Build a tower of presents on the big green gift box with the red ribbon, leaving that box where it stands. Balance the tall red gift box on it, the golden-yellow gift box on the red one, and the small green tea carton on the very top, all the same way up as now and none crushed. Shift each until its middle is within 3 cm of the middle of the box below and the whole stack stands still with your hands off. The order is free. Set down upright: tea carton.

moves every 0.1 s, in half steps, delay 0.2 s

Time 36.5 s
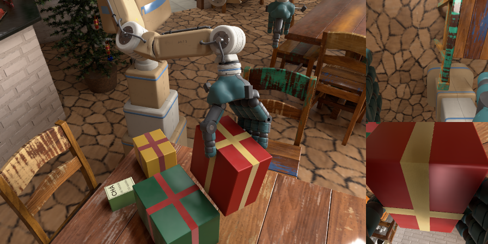C538 R531629392506589454586519548112t500425681i543563683m514563683r486563683l457563683e460585472 L614652615499600501468500405156t500597680i543407683m514407683r486407683l457407683e540603650

R482416445
R452418456
R421436473
R402456490
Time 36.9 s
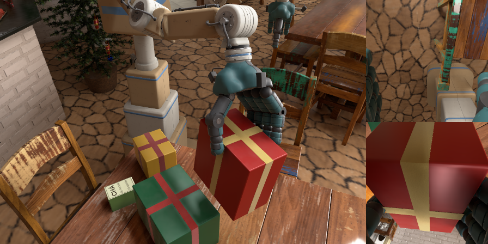C538 R529612379506589454586519548112t500425681i543562683m514562683r486562683l457562683e468568470 L614652615499600500468500405156t500597680i543407683m514407683r486407683l457407683e540603650

R390480506
R391496518
R397516528498500500500
R405530530
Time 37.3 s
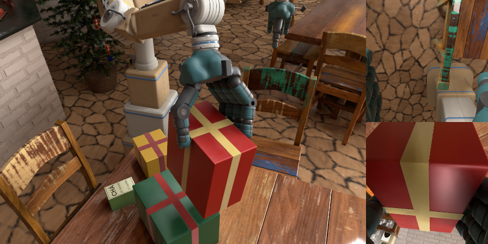C538 R507607379506588453586519548112t500425681i543562683m514562683r486562683l457562683e442571463 L614651615499600500468500405156t500597680i543407683m514407683r486407683l457407683e540602650

R417552529
R431566527
R455566518
R476550509
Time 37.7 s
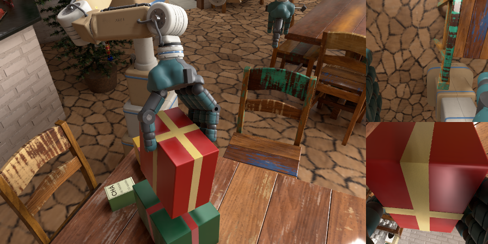C538 R490619385507588452586519548112t500424681i543562683m514562683r486562683l457562683e416569463 L614651616499600500469500405156t500597680i543407683m514407683r486407683l457407683e540602650

R492526506
L498498504
R494492504
hold
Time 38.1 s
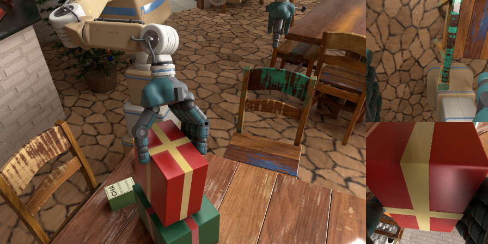C538 R487627385507588453586519548112t500424681i543562683m514562683r486562683l457562683e413571464 L614652615499600500468500405156t500597680i543407683m514407683r486407683l457407683e540602650

R494494504
R496500504500500496500
R498504502502500490500
R498504502500500488500
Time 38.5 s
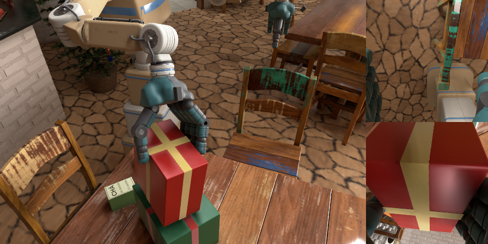C538 R487627386507588453586518548112t500424681i543562683m514562683r486562683l457562683e412570464 L614652616499600500468500405156t500597680i543407683m514407683r486407683l457407683e540602650

R496504502499500486500
R496504504500500490500
R496502504500500492500
R498504506
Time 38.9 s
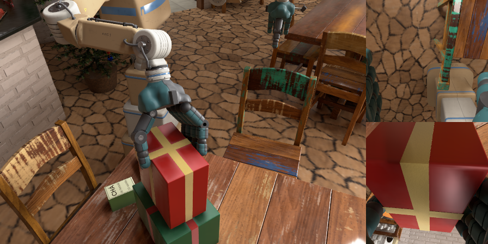C538 R487629385515587454587510547112t500424681i543562683m514562683r486562683l457562683e408568464 L614652615499600500468500405156t500597680i543407683m514407683r486407683l457407683e540602650

R496506504t500505501i500496500m500497500r500498500l500498500
R496504504t500502500i500499500m500499500r500499500l500499500
Rt500499500i500501500m500501500r500501500l500501500
R496496504t500499500i500502500m500502500r500502500l500502500
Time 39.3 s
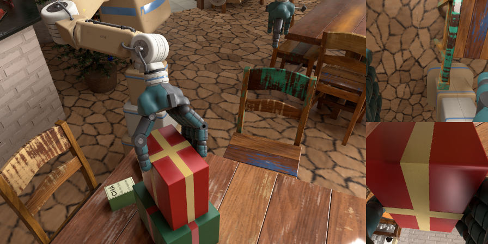C538 R487631385517587454588509548112t500424680i543562683m514562683r486562683l457562683e407569464 L614652615499600500468500405156t500597680i543407683m514407683r486407683l457407683e540602650

Rt500498500i500502500m500502500r500502500l500502500
Rt500497500i500503500m500503500r500503500l500503500
Rt500496500i500504500m500503500r500503500l500503500
Rm500503500r500503500l500503500
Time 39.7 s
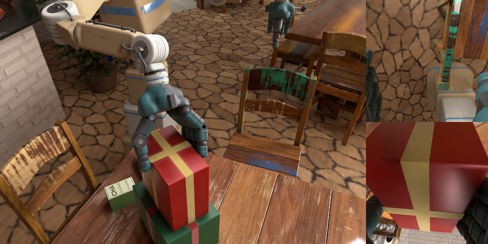C538 R487631385517587454588509548117t500422680i543565683m514565683r486565683l457565683e408569464 L614652615499600500468500405156t500597680i543407683m514407683r486407683l457407683e540602650

R496492504
R496478504t500493500i500512500m500512500r500512500l500512500
R494460504t500492501i500517500m500517500r500517500l500517500
R494436504t500491501i500512500m500512500r500512500l500512500
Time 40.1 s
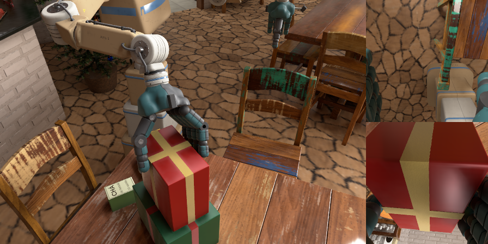C538 R487630385517587454588509548125t500418680i543569684m514569684r486569684l457569684e407568464 L614652615499600500468500405156t500597680i543407683m514407683r486407683l457407683e540602650

R496416506t500493500i500510500m500510500r500510500l500510500
R500402512t500497500
R509400526502500500500t500500499i500504500m500504500r500504500l500504500
R520420551504500502500
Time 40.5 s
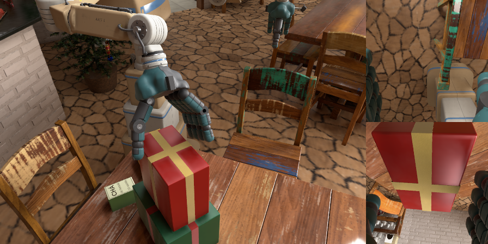C538 R488615386517587454588509548150t500409681i543585684m514585684r486585684l457585684e407555463 L614652615499600500468500405156t500597680i543407683m514407683r486407683l457407683e540602650

R529448575506500502500t500501500
R530484591506502500500
R524512597506502500500
R512534598506500502500
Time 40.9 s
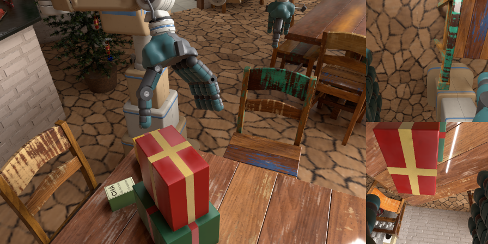C538 R495603400516589457588507548150t500410680i543586684m514586684r486586684l457586684e408548463 L614652616499600500468500405156t500597680i543407683m514407683r486407683l457407683e540602650

R504544594508500502500 L496496502
R496554590508500502500
R487562587510500500500
R477564581510500500500
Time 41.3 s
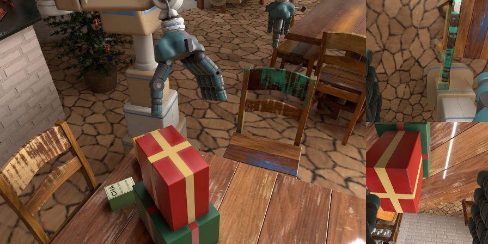C538 R497613420514591461588507547150t500410680i543586684m514586684r486586684l457586684e406550464 L614652615499600500468500405156t500597680i543407683m514407683r486407683l457407683e540602650

R471566575508500502500
R465568569508500502500
R459570566510500502500
R452570562510500502500
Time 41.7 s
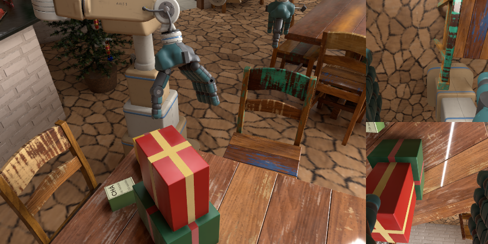C538 R493629436514593466588505547150t500410680i543586684m514586684r486586684l457586684e401554465 L614652615499600500468500405156t500597680i543407683m514407683r486407683l457407683e540602650

R448570558508502502500
R442570552508502502500
R440570548508500502500
R436570545508500502500
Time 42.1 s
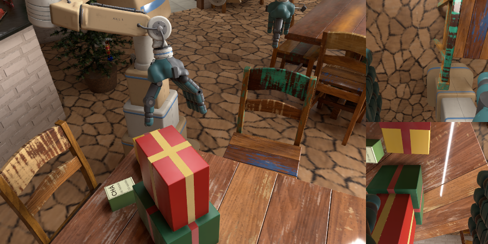C538 R483646449512595471589503546150t500410680i543586684m514586684r486586684l457586684e395558467 L614652615499600500468500405156t500597680i543407683m514407683r486407683l457407683e540602650

R433568539508500500500
R431568533506500500500
R433568529506500502500
R449556520
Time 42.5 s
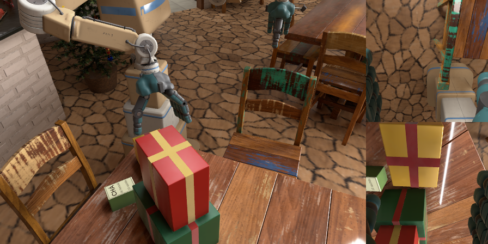C538 R469662457512596476589500546150t500410680i543586684m514586684r486586684l457586684e385564472 L614652615499600500468500405156t500597680i543407683m514407683r486407683l457407683e540602650

R464542509502502502500
R482520505
hold
hold
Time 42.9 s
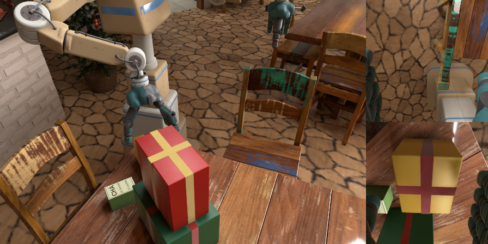C538 R461672460511597478589500546150t500410680i543586684m514586684r486586684l457586684e378574478 L614651615499600500468500405156t500597680i543407683m514407683r486407683l457407683e541602650

R498496502
hold
R498498502
R500510498
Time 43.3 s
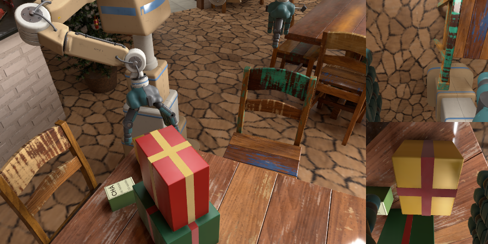C538 R462672460511597478589500546150t500410680i543586684m514586684r486586684l457586684e378575478 L614652615499600500468500405156t500597680i543407683m514407683r486407683l457407683e541602650

R502528496t500503500i500498500m500498500r500498500l500498500
R506548492502500498500t500505500i500495500m500495500r500495500l500495500
R508560490
R506558492t500504500i500496500m500496500r500496500l500496500
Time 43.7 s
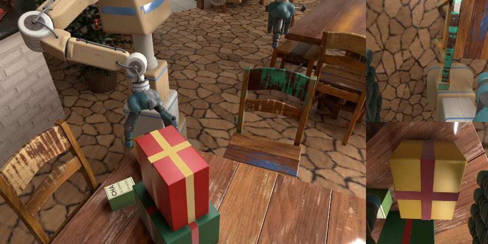C538 R463679458511597479589500546146t500412681i543584684m514584684r486584684l457584684e377586483 L614652615499600500468500405156t500597680i543407683m514407683r486407683l457407683e540602650

R504546494500500500500i500499500m500499500r500499500l500499500
R504534494i500499500m500499500r500499500l500499500
R502524496t500501500
R500510500t500504501i500498500m500498500r500498500l500498500
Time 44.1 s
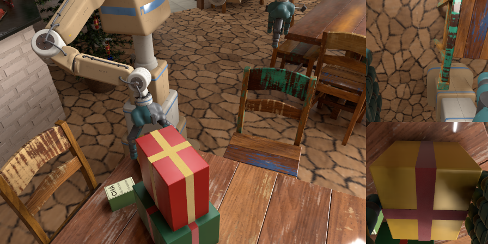C538 R464690456511597479589499546139t500416681i543581684m514581684r486581684l457581684e380601490 L614652615499600500468500405156t500597680i543407683m514407683r486407683l457407683e540602650

Rt500501500i500501500m500501500r500501500l500501500
Rt500503501i500499500m500499500r500499500l500499500
Rt500499500i500501500m500501500r500501500l500501500
Rt500501500i500498500m500498500r500498500l500498500
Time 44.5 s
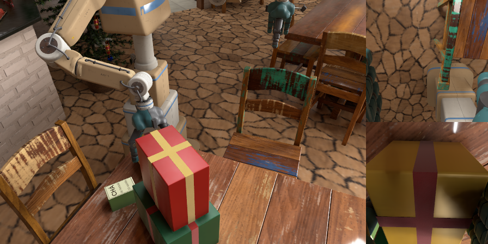C538 R464692456511597479589499546137t500418681i543580684m514580684r486580684l457580684e380603491 L614652615499600500468500405156t500597680i543407683m514407683r486407683l457407683e541602650

R498494502t500506500i500493500m500493500r500493500l500493500
Rt500510500i500489500m500489500r500489500l500489500
Rt500510499i500489499m500489499r500489499l500489499
Rt500509499i500489500m500489500r500489500l500489500
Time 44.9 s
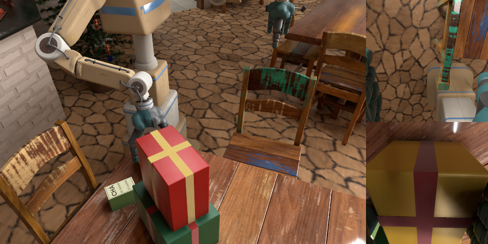C538 R464692456511597479589499546126t500422681i543574684m514574684r486574684l457574684e380602491 L614652615499600500468500405156t500597680i543407683m514407683r486407683l457407683e541602650

Rt500497499i500501500m500497500r500489500l500489500
Rt500501500i500500501m500500501r500500501l500500501
Rt500504501i500501500m500501500r500501500l500501500
Rt500509501i500501500m500501500r500499500l500499500
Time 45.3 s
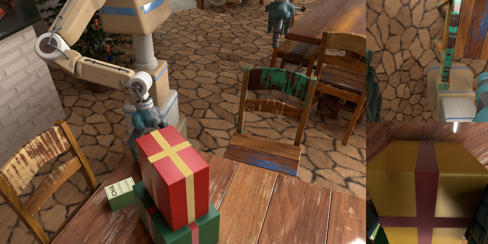C538 R464692456511597479589499546118t500424680i543567684m514567684r486567684l457567684e380602491 L614652615499600500468500405156t500597680i543407683m514407683r486407683l457407683e541602650

Rt500509502i500498500m500498500r500497500l500497500
R498494502t500508501i500497500m500497500
R498482502i500496500m500496500r500495500l500496500
R500468502
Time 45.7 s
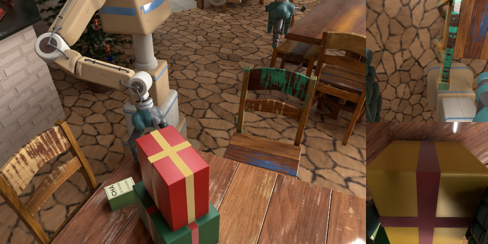C538 R464692456512597479589499546116t500427681i543569684m514569684r486569684l457569684e380602491 L614652615499600500468500405156t500597680i543407683m514407683r486407683l457407683e540602650

R502448502
R504430502
R512412502
R524402501500498500500
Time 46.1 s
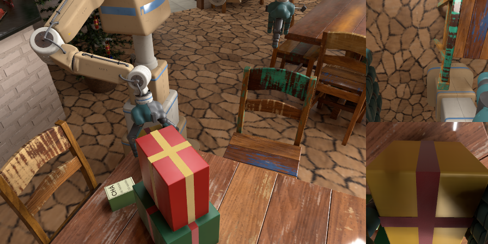C538 R465682456512597479589499546115t500427681i543568684m514568684r486568684l457568684e379592484 L614652615499600500468500405156t500597680i543407683m514407683r486407683l457407683e541602650

R536398499
R544400496
R552402496
R554406494
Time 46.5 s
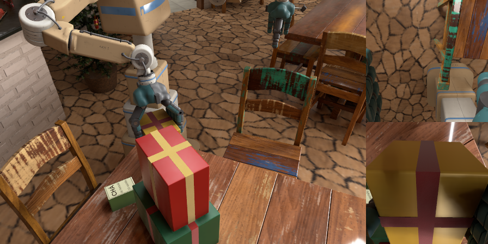C538 R472662455512597479588499547115t500427681i543568683m514568683r486568683l457568683e386568472 L614652615499600501468500405156t500597680i543407683m514407683r486407683l457407683e541602650

R558410492500498500500
R560412488
R563416485
R565418481
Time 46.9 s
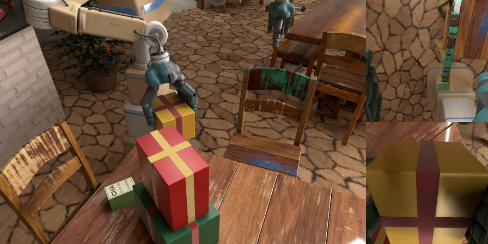C538 R485643453511597480588500547115t500427681i543568683m514568683r486568683l457568683e397558466 L614652615499600500468500405156t500597680i543407683m514407683r486407683l457407683e540602650

R565422477
R565426471498498500500
R563428466
R558428460498498498500
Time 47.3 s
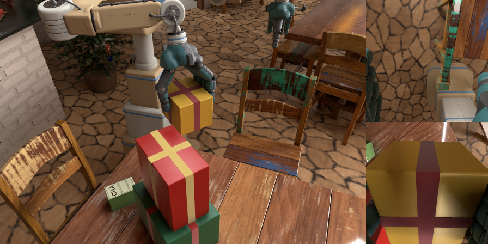C538 R500627447511597480588500548115t500427681i543568683m514568683r486568683l457568683e410570464 L614652615499600500468500405156t500597680i543407683m514407683r486407683l457407683e540602650

R552430450
R542432438
R529436429498498500500
R513442421
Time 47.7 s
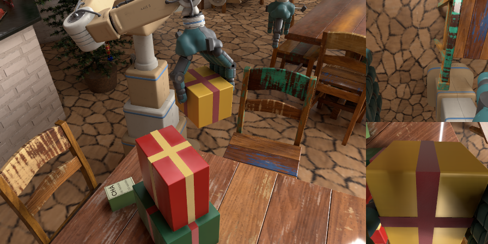C538 R512612435512597480587499549115t500427681i543568683m514568683r486568683l457568683e427574463 L614652615499600501468500405156t500597680i543407683m514407683r486407683l457407683e540602650

R493450414
R474458411498500498500
R458466412
R447474414
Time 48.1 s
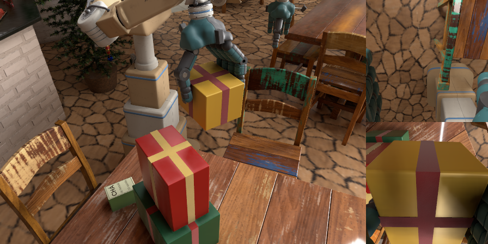C538 R513601416512597481586499550115t500427681i543568683m514568683r486568683l457568683e434569462 L614652615499600500468500405156t500597680i543407683m514407683r486407683l457407683e540602650

R437482418496498500500
R431488423
R425494427
R425500435
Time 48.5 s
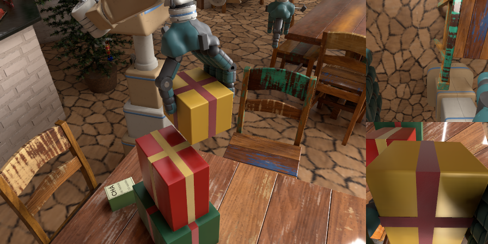C538 R501598398513597481586499551115t500427681i543568683m514568683r486568683l457568683e432561461 L614652615499600500468500405156t500597680i543407683m514407683r486407683l457407683e540602650

R436508450
R453514468
R473510487
hold
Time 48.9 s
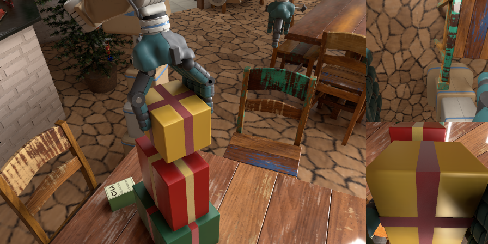C538 R488599386513597481586499551115t500427681i543568683m514568683r486568683l457568683e428558461 L614651615499600500468500405156t500597680i543407683m514407683r486407683l457407683e540602650

R496496506498500500500
hold
R494498506
R492510504
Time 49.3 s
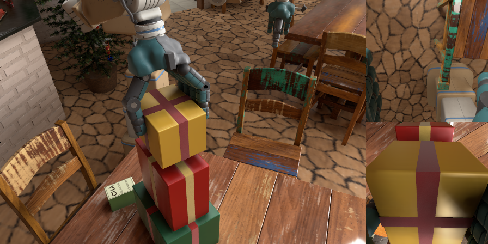C538 R488600385513597480586500551115t500427681i543568683m514568683r486568683l457568683e428558461 L614652615499600500468500405156t500597680i543407683m514407683r486407683l457407683e540602650

R492522502
R494526502
R496522504
R496514504
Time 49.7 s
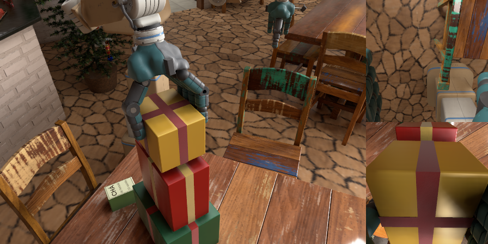C538 R487605384512597480586500551115t500427681i543568683m514568683r486568683l457568683e427560461 L614652615499600500468500405156t500597680i543407683m514407683r486407683l457407683e540602650

R496508504t500505500i500498500m500498500r500497500
R496502506t500502500i500499500m500499500r500499500l500499500
R496500506t500499500i500501500m500501500r500501500l500501500
Rt500499500i500501500m500501500r500501500l500501500
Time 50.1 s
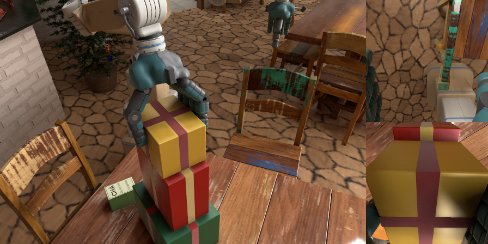C538 R487608384513597480586500551115t500427680i543568683m514568683r486568683l457568683e426561461 L614652615499600500468500405156t500597680i543407683m514407683r486407683l457407683e540602650

R494496506t500498500i500502500m500502500r500502500l500502500
Rt500498500i500503500m500503500r500503500l500503500
Rt500495500i500506500m500506500r500506500l500506500
Rt500494500i500506500
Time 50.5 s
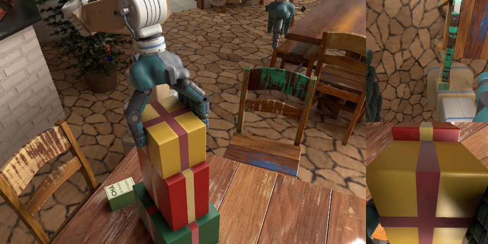C538 R487608384513597480586499551119t500425680i543570683m514570683r486570683l457570683e426561461 L614652615499600500468500405156t500597680i543407683m514407683r486407683l457407683e540602650

Rt500496500i500504500
R494496508t500499500
hold
Rt500501500
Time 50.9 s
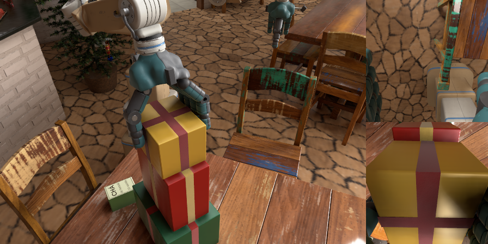C538 R487608385513597480586499551129t500421680i543575683m514575683r486575683l457575683e426561461 L614652615499600500468500405156t500597680i543407683m514407683r486407683l457407683e540602650

hold
hold
R492480510t500495500i500506500m500506500r500506500l500506500
R491462514t500489500i500511500m500511500r500511500l500511500
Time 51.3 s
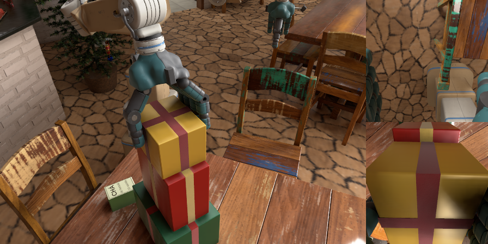C538 R487608385513597480586500551128t500421680i543575683m514575683r486575683l457575683e426561461 L614652615499600500468500405156t500597680i543407683m514407683r486407683l457407683e540602650

R489440518t500491501i500512500m500512500r500512500l500512500
R489424524t500501500i500495500m500495500r500495500l500495500
R494422542500506498500t500512500i500488500m500488500r500488500l500488500
R503432564498514498500t500511500i500488500m500488500r500488500l500488500
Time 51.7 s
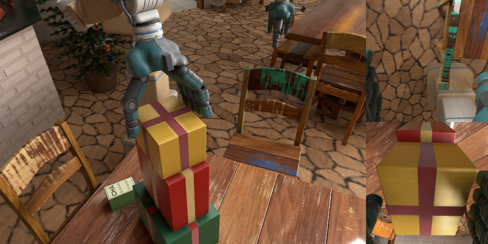C538 R486597387513597480586500551146t500413681i543585684m514585684r486585684l457585684e423556461 L614652615499600500468500405156t500597680i543407683m514407683r486407683l457407683e540602650

R515458583498518498500t500511500i500490500m500490500r500490500l500490500
R524482597500520496500t500511500i500489500m500489500r500489500l500489500
R526504601502524496500t500511500i500489500m500489500r500489500l500489500
R526516601502524496500t500511500i500489500m500489500r500489500l500489500
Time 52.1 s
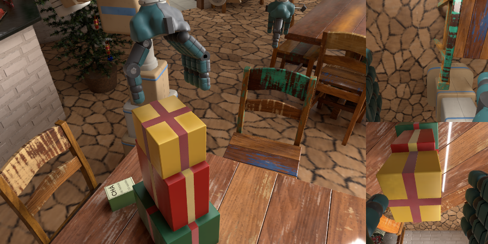C538 R490588403511597476592499540117t500426681i543569684m514569684r486569684l457569684e414546462 L614652616499600500468500405156t500597680i543407683m514407683r486407683l457407683e540602650

R524528599502526496500t500511500i500489500m500489500r500489500l500489500
R522534599502528494500t500511500i500489500m500489500r500489500l500489500
R518542595500528494500t500511500i500496500m500496500r500496500l500496500
R514548592500528494500t500509500i500495500m500495500r500495500l500495500
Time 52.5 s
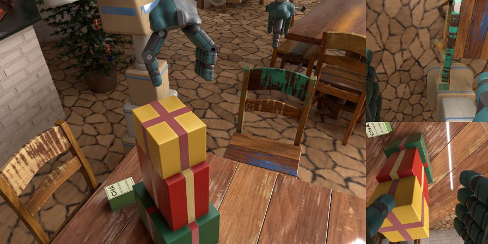C538 R496594424508596474598497521093t500437681i543556684m514556684r486556684l457556684e411544463 L614652615499600500468500405156t500597680i543407683m514407683r486407683l457407683e540602650

R507558588502530494500t500504500i500496500m500496500r500496500l500496500
R501566580502530496500t500504500
R493576570500532496500i500499500m500499500r500499500l500499500
R484582559500532496500t500501500i500499500m500499500r500499500l500499500
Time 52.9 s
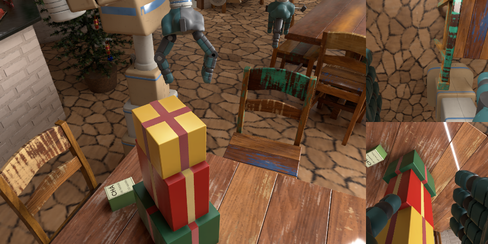C538 R499607443506596472600494498081t500444681i543551684m514551684r486551684l457551684e413558462 L614652615499600500468500405156t500597680i543407683m514407683r486407683l457407683e540602650

R472586543500532496500t500501500
R461588528500532496500t500504500i500497500m500497500r500497500l500497500
R452588510500532496500t500501500i500499500m500499500r500499500l500499500
R446584496500532494500
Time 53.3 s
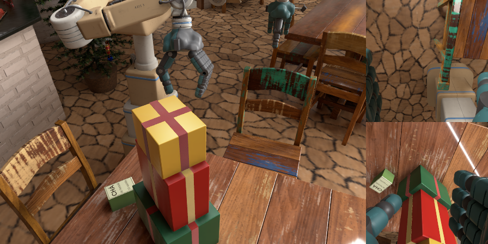C538 R494626452501595470596490473079t500446681i543550684m514550684r486550684l457550684e411576465 L614652615499600500468500405156t500597680i543407683m514407683r486407683l457407683e540602650

R441578482500532494500i500501500m500501500r500501500l500501500
R439574472500532496500
R439570464498530496500
R436566460498530496500
